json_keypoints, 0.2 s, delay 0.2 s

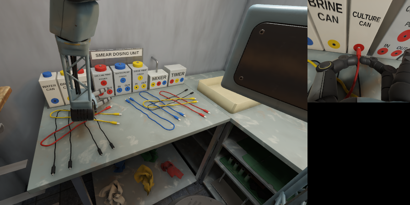R 884 187 844, 87 -32 -38, -29 -95 14, 3, tips 0 -15 158, 30 124 157, 0 12 161, -30 125 157. Camera 119 391 1332, 59 -58 -56, -67 -74 7
{"arm": {"points": [779.9, 224.8, 889.3, 887.6, 197.7, 842.3, 880.9, 175.5, 845.6], "thumb": [0.0, -14.7, 157.9], "index": [30.3, 124.4, 157.2], "middle": [0.0, 12.1, 160.6], "ring": [-30.3, 124.6, 157.1]}}

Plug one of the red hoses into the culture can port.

{"arm": {"points": [783.4, 223.9, 890.0, 890.6, 195.0, 843.4, 884.9, 176.1, 846.2], "thumb": [0.0, -10.1, 156.7], "index": [30.3, 121.1, 160.0], "middle": [0.0, 4.5, 158.0], "ring": [-30.3, 122.1, 158.6]}}
